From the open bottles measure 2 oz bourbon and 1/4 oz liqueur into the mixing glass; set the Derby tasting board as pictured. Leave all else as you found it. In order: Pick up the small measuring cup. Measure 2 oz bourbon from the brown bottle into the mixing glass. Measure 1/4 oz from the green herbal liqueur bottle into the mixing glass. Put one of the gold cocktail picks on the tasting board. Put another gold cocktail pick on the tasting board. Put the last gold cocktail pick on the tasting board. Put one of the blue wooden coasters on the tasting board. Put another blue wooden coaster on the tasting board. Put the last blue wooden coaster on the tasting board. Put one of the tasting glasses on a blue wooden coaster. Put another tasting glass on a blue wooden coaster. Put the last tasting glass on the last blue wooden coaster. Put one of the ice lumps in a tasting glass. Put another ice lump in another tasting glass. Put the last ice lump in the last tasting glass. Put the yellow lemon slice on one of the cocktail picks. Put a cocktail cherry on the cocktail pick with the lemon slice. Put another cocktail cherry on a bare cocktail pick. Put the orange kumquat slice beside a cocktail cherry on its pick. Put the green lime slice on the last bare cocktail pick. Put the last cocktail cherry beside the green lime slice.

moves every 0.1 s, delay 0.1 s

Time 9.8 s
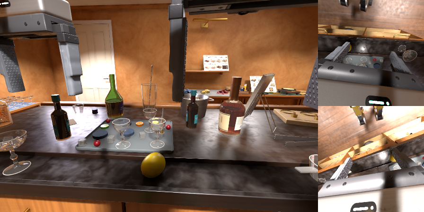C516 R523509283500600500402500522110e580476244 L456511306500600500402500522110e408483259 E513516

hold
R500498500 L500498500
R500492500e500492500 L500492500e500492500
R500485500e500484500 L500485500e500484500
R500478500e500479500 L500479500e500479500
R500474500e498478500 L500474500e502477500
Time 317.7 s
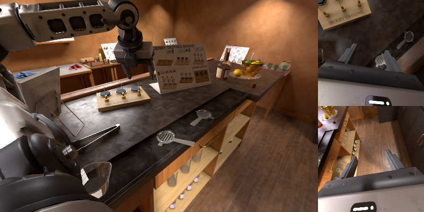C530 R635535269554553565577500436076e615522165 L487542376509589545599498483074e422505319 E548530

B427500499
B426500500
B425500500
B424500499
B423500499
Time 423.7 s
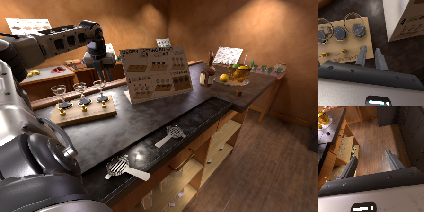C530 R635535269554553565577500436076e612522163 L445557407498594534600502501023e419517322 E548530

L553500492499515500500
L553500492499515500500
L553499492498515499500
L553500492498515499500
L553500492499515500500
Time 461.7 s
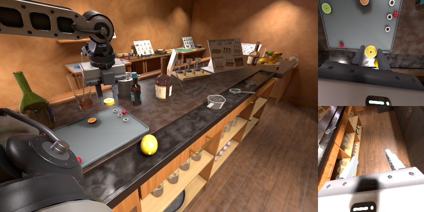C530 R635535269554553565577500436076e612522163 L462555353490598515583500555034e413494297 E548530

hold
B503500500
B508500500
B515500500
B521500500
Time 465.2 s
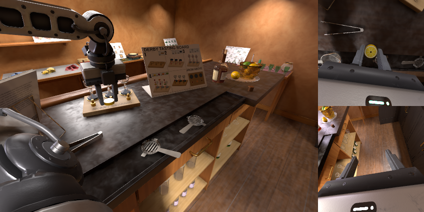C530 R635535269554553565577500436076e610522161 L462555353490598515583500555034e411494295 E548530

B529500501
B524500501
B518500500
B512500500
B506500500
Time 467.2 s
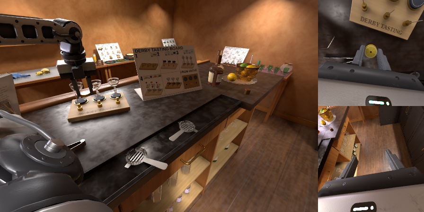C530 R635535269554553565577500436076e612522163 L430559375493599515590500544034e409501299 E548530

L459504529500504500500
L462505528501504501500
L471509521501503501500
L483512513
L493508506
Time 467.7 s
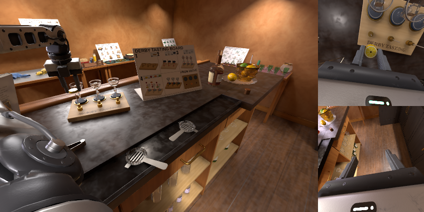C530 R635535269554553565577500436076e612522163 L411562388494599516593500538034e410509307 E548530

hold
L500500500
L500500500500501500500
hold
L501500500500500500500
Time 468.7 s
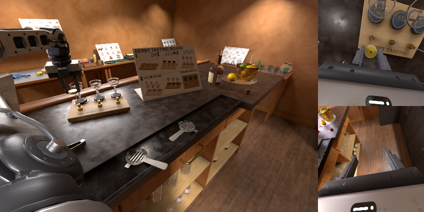C530 R635535269554553565577500436076e612522163 L409563392493598516593500537034e411511310 E548530

L494506514
L497506508
L499507502
L499507500
L500505500
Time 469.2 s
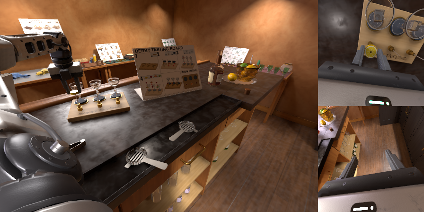C530 R635535269554553565577500436076e612522163 L407567396493599516593500537034e413515315 E548530

hold
L500501500
hold
hold
L500507500
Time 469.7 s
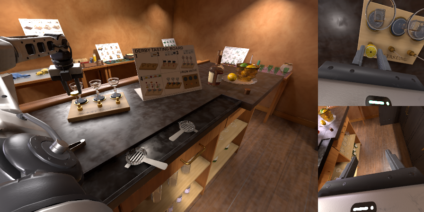C530 R635535269554553565577500436076e612522163 L407568396493598516593500537034e413515315 E548530

L501514500
L501517500
L500517500
L500516500
L500516500
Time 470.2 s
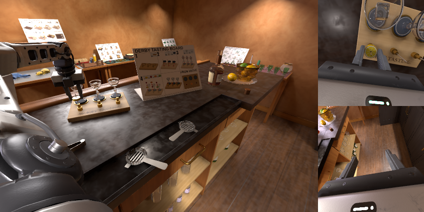C530 R635535269554553565577500436076e612522163 L407575396493598516593500537034e413516315 E548530

L500513500
L500509500
L500505500
L500502500500500500508
L500500500
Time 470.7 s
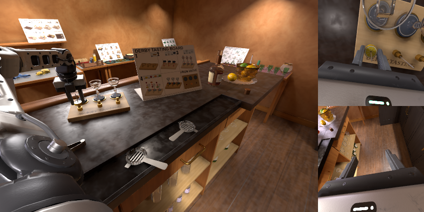C530 R635535269554553565577500436076e612522163 L407581396494598516593500537034e412518316 E548530

hold
hold
L500498500
L500491500
L500482500e499499498
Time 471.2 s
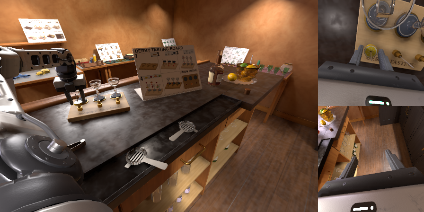C530 R635535269554553565577500436076e612522163 L407580396494599516593500537042e412518316 E548530

L500469500
L503461499
L518467494501499500500
L534479490502498501500
L544489488502497501500
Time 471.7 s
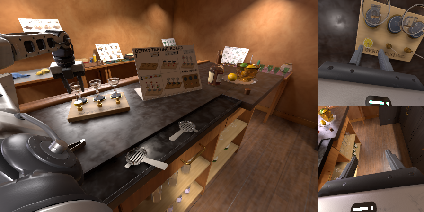C530 R635535269554553565577500436076e612522163 L412564395493598517592500538042e412514314 E548530

L548494487502497501500
L549497486502498501500
L549497486502498501500e502495500
L549497487502497500500
L549498487502497500500
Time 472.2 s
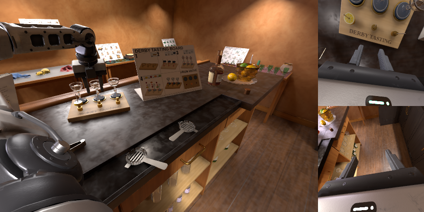C530 R635535269554553565577500436076e612522163 L438561388489597521590501543042e413508311 E548530

L548498486501497501500
L548497486502497501500
L549497486502497500500
L549497487502498500500
L548497487502498501500
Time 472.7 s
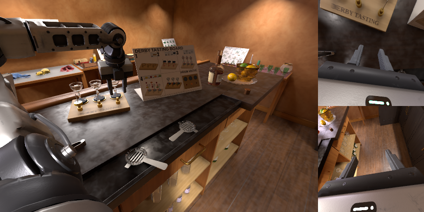C530 R635535269554553565577500436076e612522163 L464560381487596524588500548042e418507317 E548530

L546497487502497501500
L540497489
L531497491501498500500
L517498495
hold
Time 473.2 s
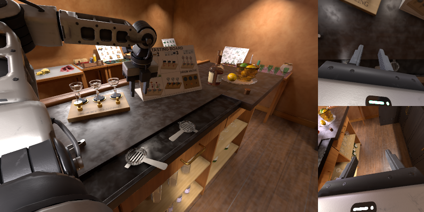C530 R635535269554553565577500436076e612522163 L484558375483595526586501551042e431500323 E548530

hold
hold
hold
hold
hold
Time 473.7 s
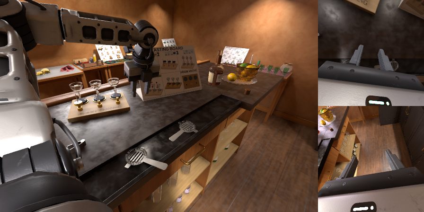C530 R635535269554553565577500436076e612522163 L485558375484595526586500551042e432500324 E548530

hold
hold
B499500500
B496500500
L499500500 B491500500
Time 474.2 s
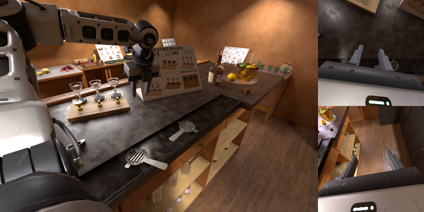C530 R635535269554553565577500436076e612522163 L484558375484595526586501551042e432500324 E548530

B486500500
L499500499 B482500500
B478500500
B474500500
B469500500
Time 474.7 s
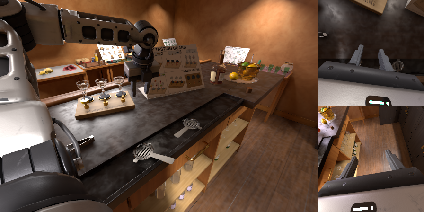C530 R635535269554553565577500436076e613522164 L484558375484595526586501551042e432500324 E548530

B465500499
B461500499
B457500500
B453500500
B450500500
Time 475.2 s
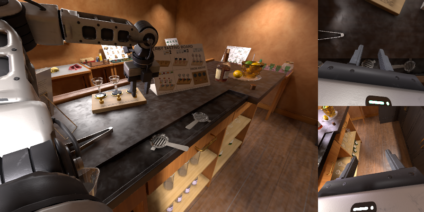C530 R635535269554553565577500436076e614522164 L484558375484595526586501551042e433500325 E548530

B447500499
B443500499
B440500500
B437500500
B435500500
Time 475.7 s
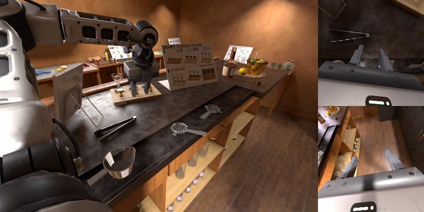C530 R635535269554553565577500436076e614522165 L484558375484595526586501551042e434500326 E548530

B433500499
B431500499
B428500499
B426500500
B425500500
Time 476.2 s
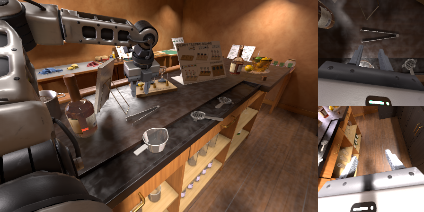C530 R635535269554553565577500436076e615522165 L484558375484595526586501551042e434500326 E548530

B425500499
B424500499
B424500499
B423500500
B423500500
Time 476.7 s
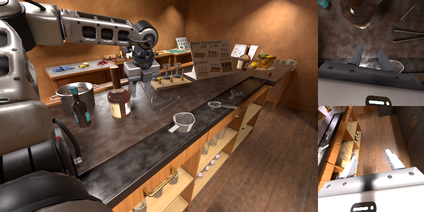C530 R635535269554553565577500436076e615522166 L484558375484595526586500551042e434500326 E548530

B423500500
B424500499
B425500499
B426500499
B427500500
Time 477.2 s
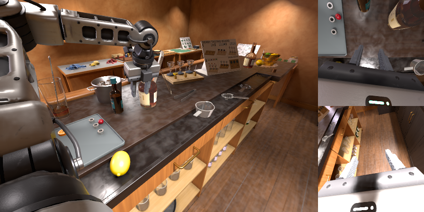C530 R635535269554553565577500436076e615522165 L484558375484595526586500551042e434500326 E548530

B429500500
B431500499
B433500499
B435500499
B437500500
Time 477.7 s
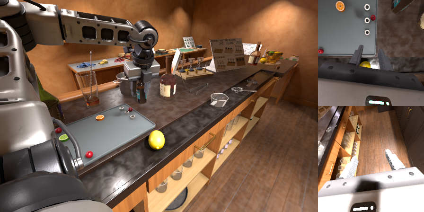C530 R635535269554553565577500436076e615522165 L484558375484595526586500551042e434500326 E548530

B440500500
B444500500
B447500499
B451500499
B454500500
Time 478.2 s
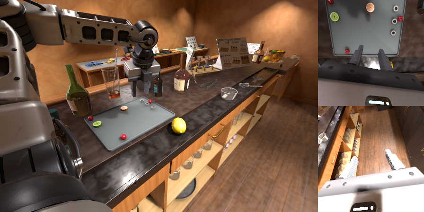C530 R635535269554553565577500436076e614522165 L484558375484595526586500551042e433500325 E548530

B458500500
B461500500
B466500500
B470500500
B474501499
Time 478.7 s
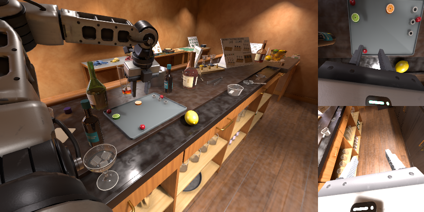C530 R635535269554553565577500436076e613522164 L484558375484595526586500551042e433500325 E548530

B478501499
B483500500
B488499500
B492500500
hold
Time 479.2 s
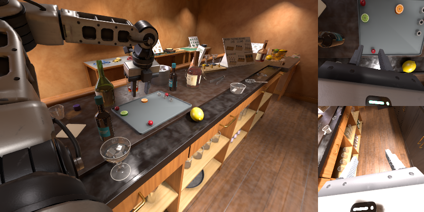C530 R635535269554553565577500436076e612522163 L484558375484595526586500551042e432500324 E548530

hold
hold
hold
hold
hold
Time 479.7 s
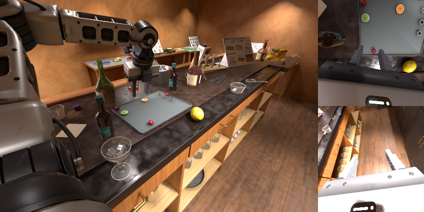C530 R635535269554553565577500436076e612522163 L484558375484595526586501551042e431500324 E548530

hold
hold
L505512499501500500497
L511525498501499500496
L516537498501498501500
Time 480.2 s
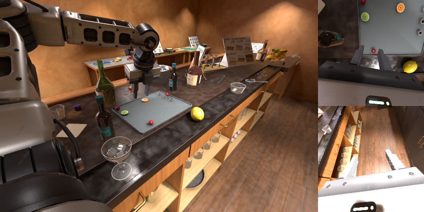C530 R635535269554553565577500436076e612522163 L486562374484595527586500551038e432500324 E548530

L518542498502498501497
L517539498502499501500
L513531498502499500497
L507517499
hold
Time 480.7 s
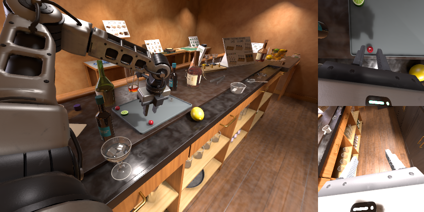C530 R635535269554553565577500436076e612522163 L494581373481594529584500554032e443501330 E548530

hold
hold
hold
hold
L501500500
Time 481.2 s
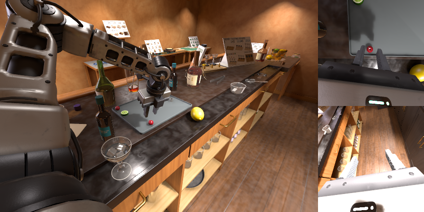C530 R635535269554553565577500436076e612522163 L494581373482594529584500554032e443501330 E548530

hold
hold
hold
L499507501
L499515501
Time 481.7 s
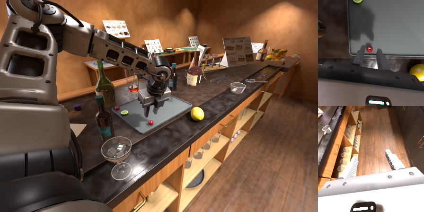C530 R635535269554553565577500436076e612522163 L494581374482594529584500554032e443501331 E548530

L499519500
L500518500
L500517500
L500515500
L500509500
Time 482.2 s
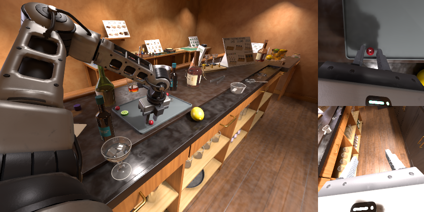C530 R635535269554553565577500436076e612522163 L494590374482594529584500554032e446503333 E548530

hold
hold
L500500500499500500497
L500500500499500500496
hold
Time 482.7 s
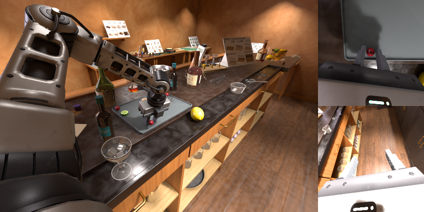C530 R635535269554553565577500436076e612522163 L494592374482594528584500554028e446504333 E548530

L500500500500500500497
hold
L500500500500500500497
hold
L500500500500500500497
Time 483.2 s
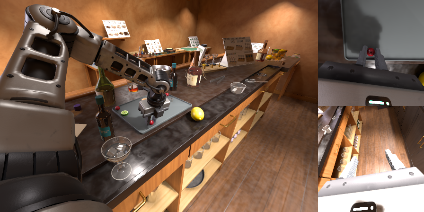C530 R635535269554553565577500436076e612522163 L494592374482594528584500554022e446504333 E548530

hold
hold
hold
hold
L500500500501500500496
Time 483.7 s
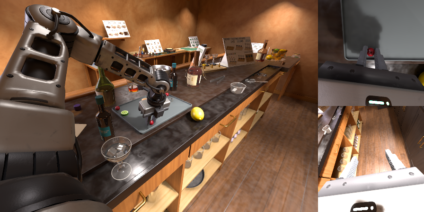C530 R635535269554553565577500436076e612522163 L494592374482594528584500554020e446504333 E548530

L500500500500500500509
L500500500500500500497
L500500500500500500496
L500500500500500500509
hold
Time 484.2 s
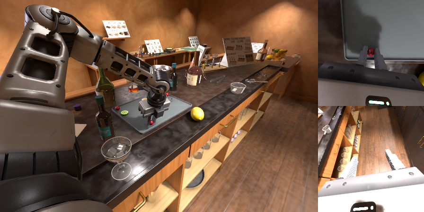C530 R635535269554553565577500436076e612522163 L494592374482594529584500554019e446504333 E548530

hold
hold
L500500500500500500509
hold
hold
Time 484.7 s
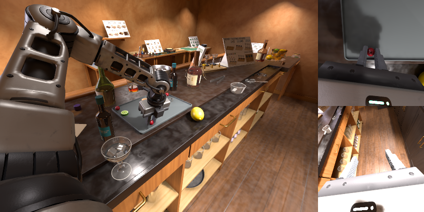C530 R635535269554553565577500436076e612522163 L494592374482594528584500554020e446504333 E548530

L500493500
L499485499
L493479496
L485475493
L476467490
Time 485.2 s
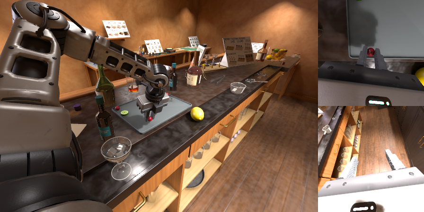C530 R635535269554553565577500436076e612522163 L492585373482594529584500554020e443503332 E548530

L470461487500500501500
L467458484
L467459484
L471465487
L477473491
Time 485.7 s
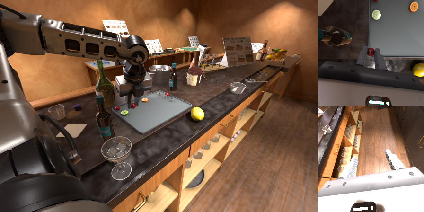C530 R635535269554553565577500436076e612522163 L476565365482594529584499554020e424502319 E548530

L487485495
L496495498
hold
hold
hold
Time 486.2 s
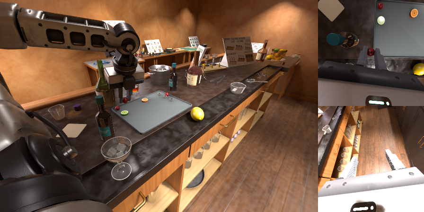C530 R635535269554553565577500436076e612522163 L472559363481594529584501554020e419500313 E548530

B502500500
B506500500
B512500500
B517500500
B521500501
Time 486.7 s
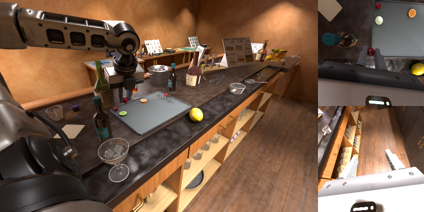C530 R635535269554553565577500436076e612522162 L472559364481594529584500554020e419500312 E548530

L500500500 B525500501
B529500501
B533500500
B538500500
B542500501
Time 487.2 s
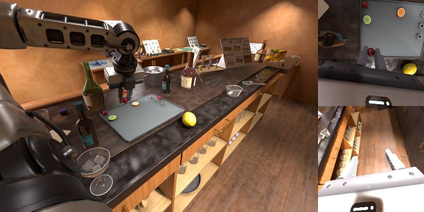C530 R635535269554553565577500436076e611522161 L472559363481594529584500554020e418500311 E548530

B546500501
B549500501
B553500501
B556500501
B559500501
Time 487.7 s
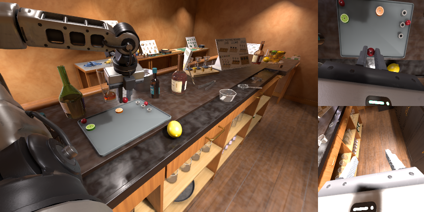C530 R635535269554553565577500436076e610522161 L472559363481594529584500554020e417500311 E548530

B562500501
B565500502
B568500502
B570500501
B571500501
